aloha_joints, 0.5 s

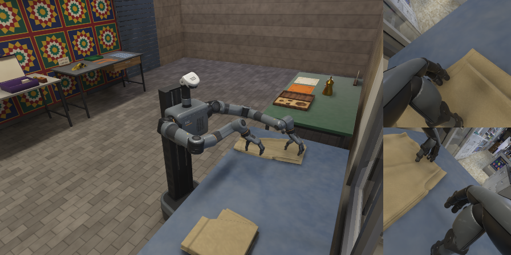R joints 88 22 -79 105 52 -73 77, 482 207 108, -1 1 -100, 86 51 0, 76, tips 17 0 123, 28 92 125, 6 93 124, -17 93 121. L joints 26 67 -19 87 59 -71 34, 617 483 32, -13 -11 -98, -93 -32 16, 76, tips 17 -1 123, 28 -93 125, 6 -93 124, -17 -93 121. Torso joints 547. Base. Camera 1268 -963 1071, -67 55 -49, 65 76 -5
[0.456, 1.172, -0.337, 1.525, 1.022, -1.233, 0.599, 0.79, 0.017, -0.001, 0.123, 0.028, -0.093, 0.125, 0.006, -0.093, 0.124, -0.017, -0.093, 0.121, 1.529, 0.380, -1.375, 1.824, 0.905, -1.265, 1.342, 0.79, 0.017, 0.000, 0.123, 0.028, 0.092, 0.125, 0.006, 0.093, 0.124, -0.017, 0.093, 0.121, 0.547, 0.000, 0.000, 0.000]

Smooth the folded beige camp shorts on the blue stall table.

[0.453, 1.167, -0.340, 1.522, 1.017, -1.227, 0.599, 0.79, 0.017, -0.001, 0.124, 0.027, -0.093, 0.125, 0.006, -0.092, 0.124, -0.016, -0.092, 0.121, 1.529, 0.380, -1.375, 1.824, 0.905, -1.265, 1.342, 0.79, 0.017, 0.000, 0.123, 0.027, 0.092, 0.125, 0.006, 0.093, 0.124, -0.016, 0.092, 0.121, 0.547, 0.000, 0.000, 0.000]
